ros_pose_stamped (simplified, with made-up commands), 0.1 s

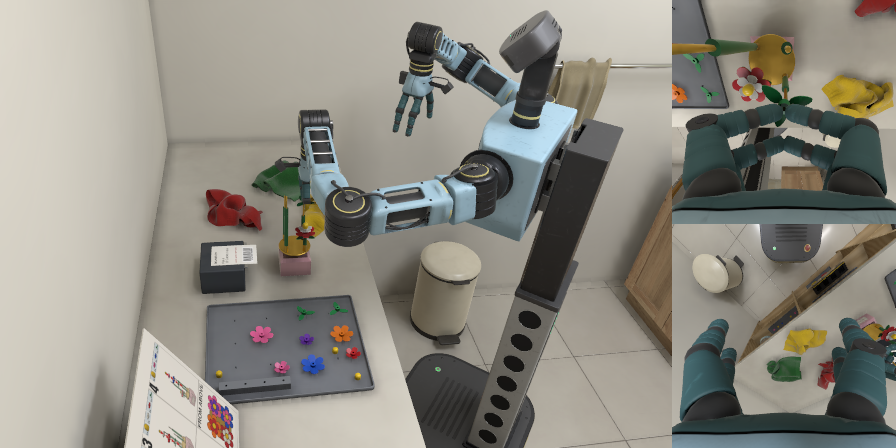R 344 -51 1189, 0 0 -100, 0 100 0, 112, tips 19 -66 131, 19 66 131, -19 66 131, -19 -66 131. L 472 239 1033, 0 0 -100, 65 -76 0, 1, tips 19 9 109, 19 -9 109, -19 -6 108, -19 6 108. Base. Camera -180 1256 1855, 40 -70 -59, -85 -53 6
right_pose: {position: {x: 0.3445, y: -0.0510, z: 1.1892}, orientation: {x: 0.000, y: -1.000, z: 0.001, w: 0.001}}
right_gripper: {position: 0.1117}
right_thumb: {thumb_x: 0.0186, thumb_y: -0.0658, thumb_z: 0.1312}
right_index: {index_x: 0.0186, index_y: 0.0657, index_z: 0.1312}
right_middle: {middle_x: -0.0186, middle_y: 0.0657, middle_z: 0.1312}
right_ring: {ring_x: -0.0186, ring_y: -0.0657, ring_z: 0.1312}
left_pose: {position: {x: 0.4715, y: 0.2394, z: 1.0331}, orientation: {x: -0.937, y: -0.348, z: 0.000, w: 0.000}}
left_gripper: {position: 0.0013}
left_thumb: {thumb_x: 0.0186, thumb_y: 0.0086, thumb_z: 0.1088}
left_index: {index_x: 0.0186, index_y: -0.0089, index_z: 0.1091}
left_middle: {middle_x: -0.0186, middle_y: -0.0055, middle_z: 0.1078}
left_ring: {ring_x: -0.0186, ring_y: 0.0060, ring_z: 0.1077}
base: {forward: 0.0000, left: 0.0000, turn_left: 0.000}

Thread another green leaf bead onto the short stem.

right_pose: {position: {x: 0.3445, y: -0.0511, z: 1.1892}, orientation: {x: 0.000, y: -1.000, z: 0.000, w: 0.000}}
left_pose: {position: {x: 0.4716, y: 0.2395, z: 1.0327}, orientation: {x: -0.940, y: -0.340, z: 0.000, w: 0.000}}
left_gripper: {position: 0.0000}
left_thumb: {thumb_x: 0.0186, thumb_y: 0.0048, thumb_z: 0.1065}
left_index: {index_x: 0.0186, index_y: -0.0029, index_z: 0.1055}
left_middle: {middle_x: -0.0186, middle_y: -0.0012, middle_z: 0.1045}
left_ring: {ring_x: -0.0186, ring_y: 0.0013, ring_z: 0.1044}
